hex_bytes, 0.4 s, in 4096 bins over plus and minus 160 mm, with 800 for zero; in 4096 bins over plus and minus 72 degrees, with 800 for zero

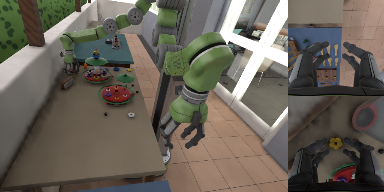R -477 577 1102, 1 100 0, 38 -1 93, 40, tips 19 -28 146, 18 28 146, -18 28 147, -18 -28 147. L 145 342 314, 0 100 0, 99 0 15, 36, tips 18 26 146, 18 -26 146, -18 -26 146, -18 26 146. Base. Camera 611, 7 54 84, 99 -13 0

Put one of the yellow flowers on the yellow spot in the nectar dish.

80E7F88B97FC8097A9ADF800800800800800800800800800800800800800800800800800800B6A800800800800800800800800800800800800800800800
